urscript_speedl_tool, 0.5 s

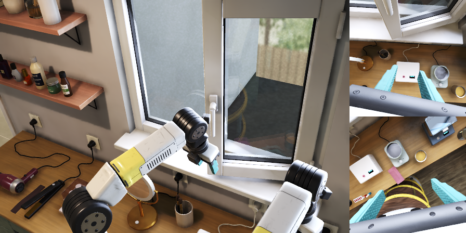R 244 896 566, 0 100 0, 67 0 -74, 110. L 40 871 865, 18 93 32, 77 7 -64, 49. Camera 2219, -5 61 79, 100 8 0

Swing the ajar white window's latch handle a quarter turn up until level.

speedl(in_tool([0.000, 0.000, 0.000, 0.00, 0.00, 0.00]), a=5) # right
rq_move(0) # right
speedl(in_tool([0.083, -0.056, 0.002, 0.17, 0.63, -0.22]), a=5) # left
rq_move(140) # left
